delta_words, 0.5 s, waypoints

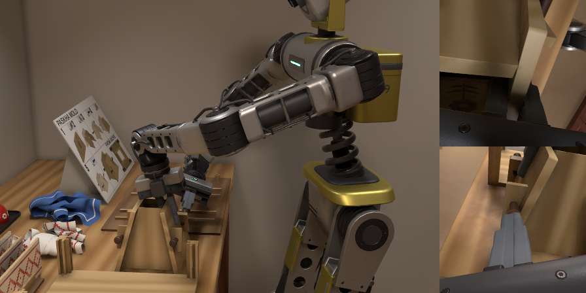R -86 553 1364, -8 26 -96, -93 -36 -1, 0. L -115 539 1258, 26 97 -3, 96 -26 -8, 11. Base. Camera 1388, 0 27 96, 100 0 0

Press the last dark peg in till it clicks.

R left 1 near 11 tipaway 0 open 1 L right 2 away 8 tipaway 0 close 11 B500500500
